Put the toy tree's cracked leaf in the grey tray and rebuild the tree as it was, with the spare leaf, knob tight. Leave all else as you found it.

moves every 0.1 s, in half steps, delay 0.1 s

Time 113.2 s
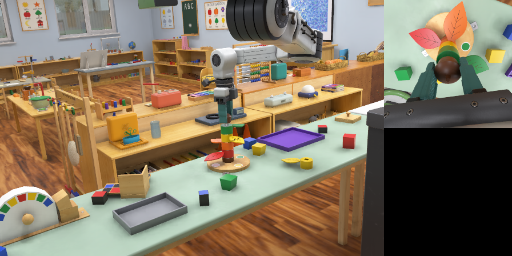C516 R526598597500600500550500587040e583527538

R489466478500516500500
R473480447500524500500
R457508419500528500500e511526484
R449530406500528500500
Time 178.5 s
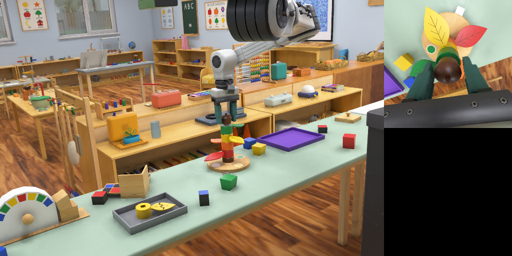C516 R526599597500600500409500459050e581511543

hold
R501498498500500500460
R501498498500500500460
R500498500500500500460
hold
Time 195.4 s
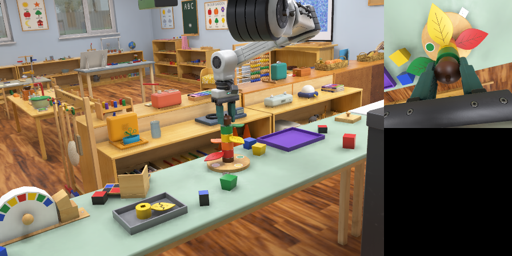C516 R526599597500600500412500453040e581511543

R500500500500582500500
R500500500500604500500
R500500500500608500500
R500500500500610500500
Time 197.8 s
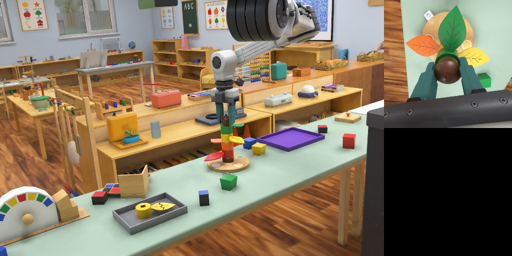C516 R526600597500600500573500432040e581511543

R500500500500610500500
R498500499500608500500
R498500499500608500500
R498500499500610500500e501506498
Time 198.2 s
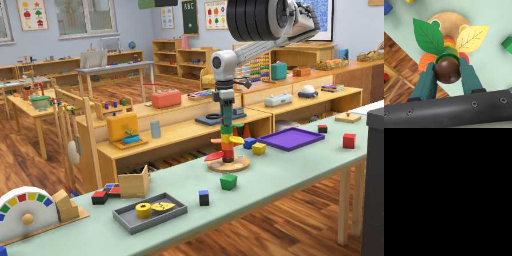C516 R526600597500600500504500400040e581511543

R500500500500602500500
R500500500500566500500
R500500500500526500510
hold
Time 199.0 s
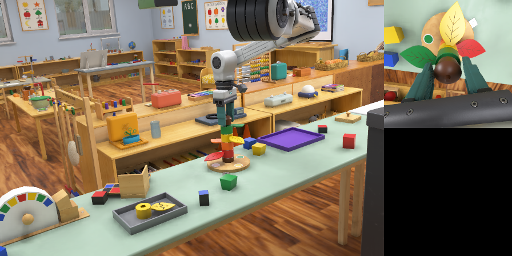C516 R526600597500600500440499420050e581512543

hold
hold
R500500500500454500500
R500500500500408500500
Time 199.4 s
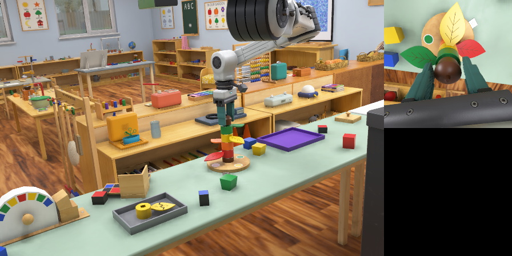C516 R526600597500600500442499418050e581511543

R500500500500386500500
R500498500500384500500
R500498500501384498500
R500500500500384500500
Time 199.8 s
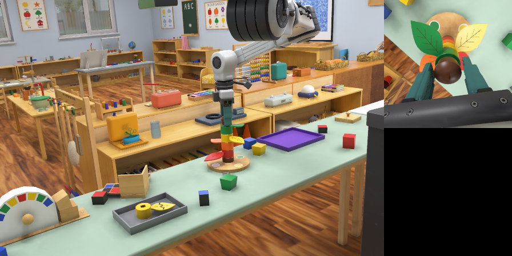C516 R526600597500600499519499402050e581511543

R498500499500384500500
R500500500500384500500
R500498500500382500500
R500498500500382500500
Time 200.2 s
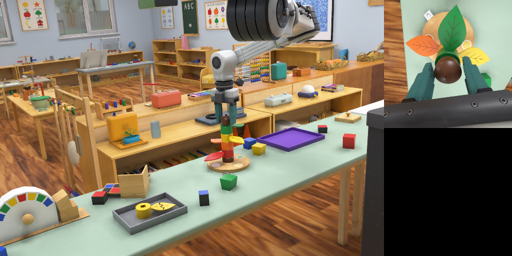C516 R526600597500600500585500448050e581511543

R500498500500384500500
R500500500500384500500
R500500500500384500500
R500500500500384500500
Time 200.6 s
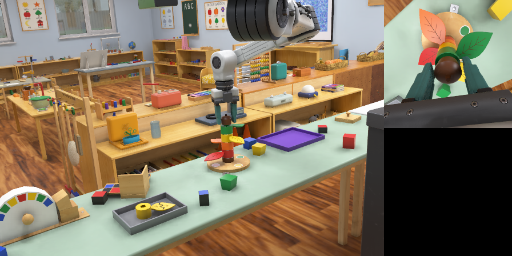C516 R526600597500600500596500528050e581511543

R501500498500384500500
R501500498500384500500
R500498500500384500500
R500498500500384500500
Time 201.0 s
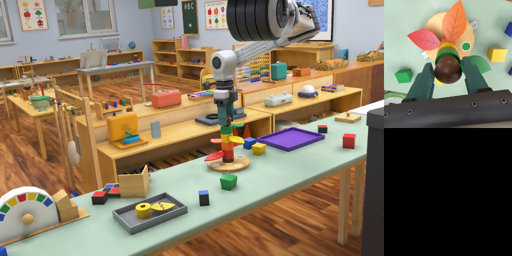C516 R526600597500600500544500590050e581511543

R500498500500382500500
R500500500500382500500
R498500499500384500500
R498500499500384500500
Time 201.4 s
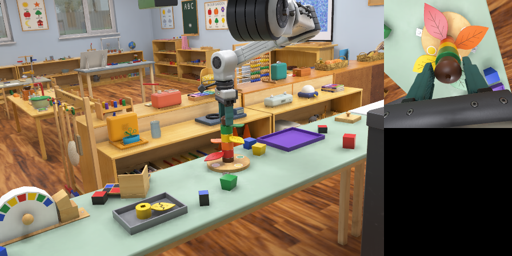C516 R526600597500600500463500593050e581511543

R500500500500384500500
R500500500498384499500
R501498498498384499500
R500498500500384500500
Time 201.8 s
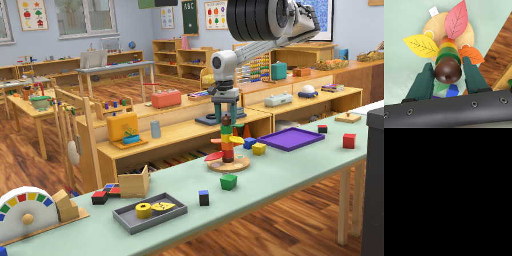C516 R526600597500600499406500535050e581511543

R500498500500384500500
R500500500500390500500
R500500500500428500500
hold
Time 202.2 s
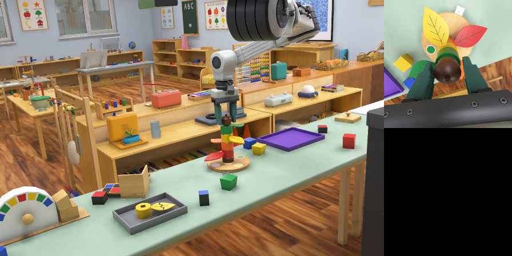C516 R526600597500600500409500459050e581511543

hold
R500500500500500500460
R501500498500500500460
R501498498500500500460
R500498500
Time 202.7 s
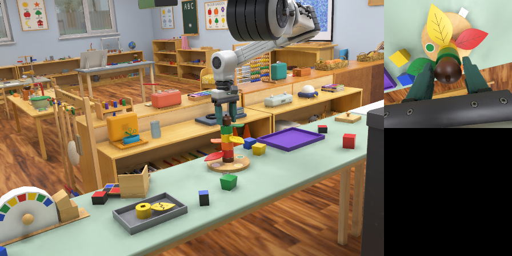C516 R526600597500600500411500454047e581511543

R500498500500500500460
R500498500500500500490
R500498500500508500490
R500500500500542500490e501506498
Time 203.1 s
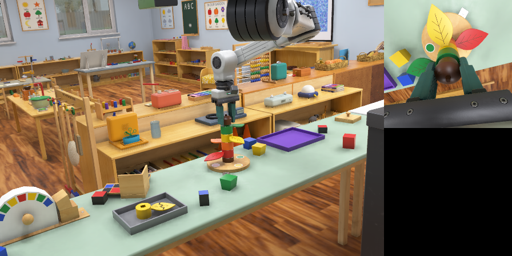C516 R526600597500600500411500454040e581511543

R500500500500580500500
R500500500500600500500
R500500500500604500500
R500500500500606500500
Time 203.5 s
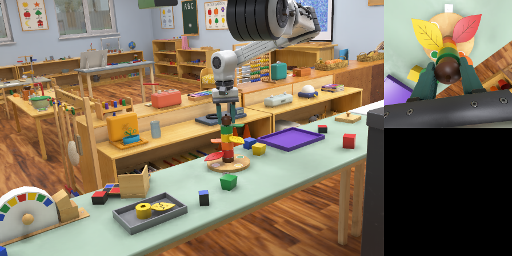C516 R526600597500600500400500509040e581512543

R500500500500606500500
R500500500500604500500
R500500500500604500500
R500500500500606500500
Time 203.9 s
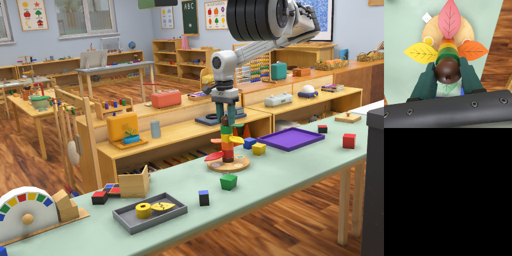C516 R526600597500600500433500574040e581511543

R500500500500606500500
R501500498500604500500
R501500498500604500500e500506500
R501500498500606500500
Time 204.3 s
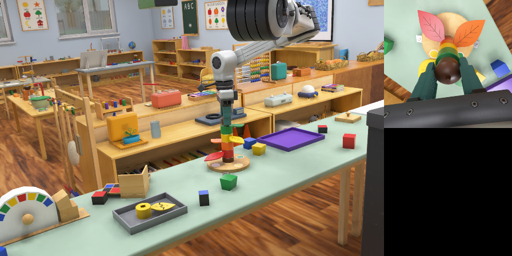C516 R526600597500600500501500600040e581511543

R501500498500606500500
R501500498500606500500
R501500498500604500500
R501500498500604500500
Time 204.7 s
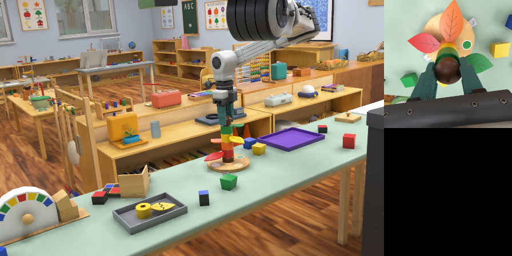C516 R526600597500600500570500572040e581512543

R501500498500606500500
R501500498500606500500
R500500497500598500500
R500500497500564500500
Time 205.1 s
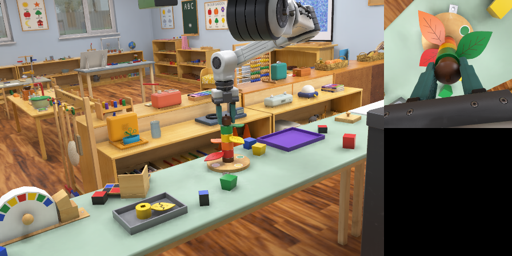C516 R526600598500600500600500506040e581511543

hold
hold
hold
R500498497500528500500
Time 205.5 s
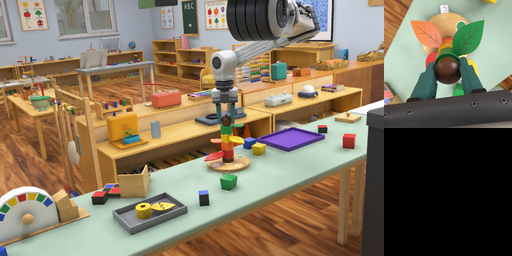C516 R526600598500600500599500487040e581511543

R500498497500550500500
R500500500500542500500
R500500500
hold
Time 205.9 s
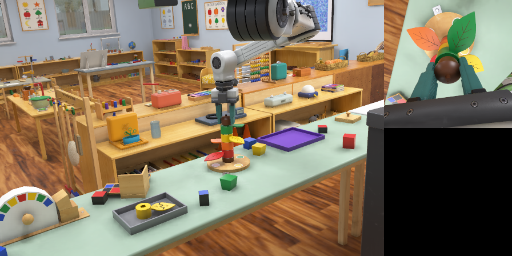C516 R526600597500600500594500465039e581511543

hold
R500500500500504500517
hold
hold
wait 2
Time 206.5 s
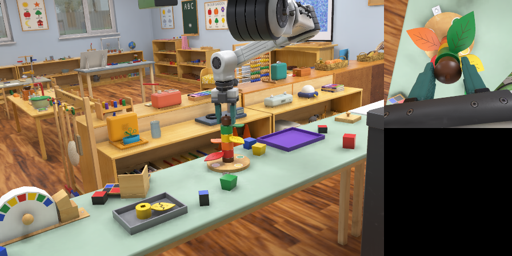C516 R526600597500600500593500464050e581511543

hold
hold
hold
R501474498500500500519
R501448498
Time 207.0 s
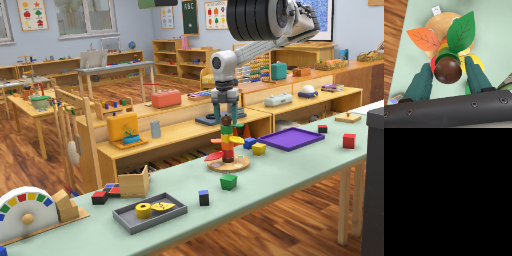C516 R526600597500600500593500463056e581511543

R501420496503498500500
R500412493508494496500e522444489
R503424485519490494500
R503450478526486491500
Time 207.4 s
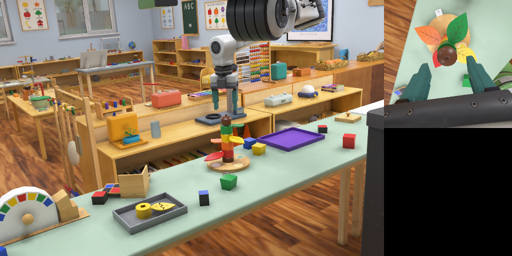C516 R526584596502600505594500466067e584502542

R503470475530482492500
R503480475531480490500
R504484476533482491500
R503484475532482493500
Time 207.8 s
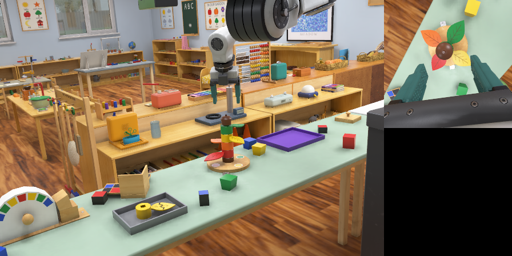C516 R527578591506596527598500478075e590492538

R501486474531482495500
R501484474532482496500
R499484473531482497500
R501482474531482497500
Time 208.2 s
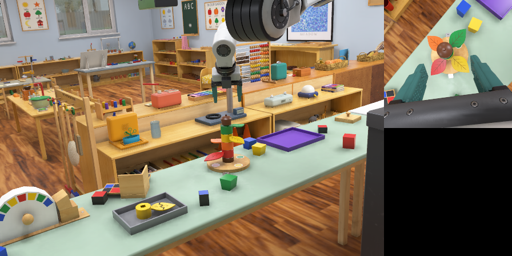C516 R527574586504587549600500491075e594486533

R500482476531482497500
R499484477530484499500
R498488482523488502500
R499490487516492501500
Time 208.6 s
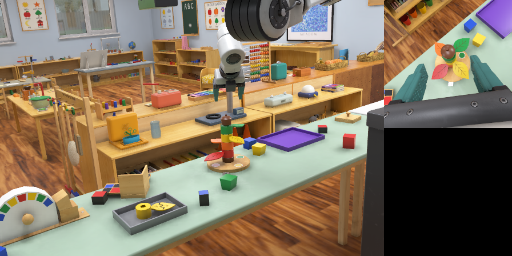C516 R527571581498574567600500503075e599486529

hold
R500498497
hold
hold
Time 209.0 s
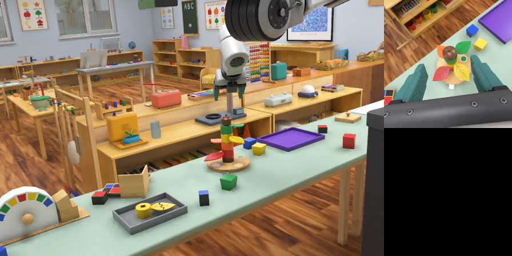C516 R527570580496571571600500506075e601487527

hold
hold
hold
hold
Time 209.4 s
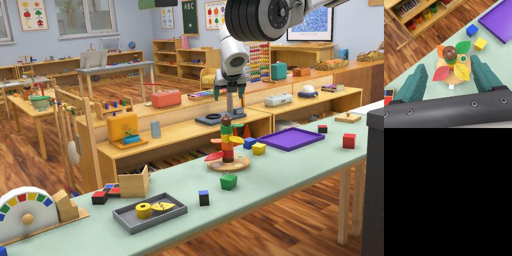C516 R527570580496571570600500506075e601487527

hold
hold
hold
hold
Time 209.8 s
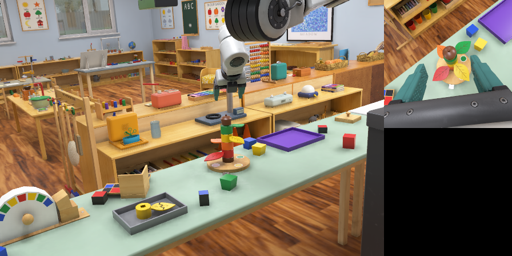C516 R527570580496571570600500506075e601487527

done
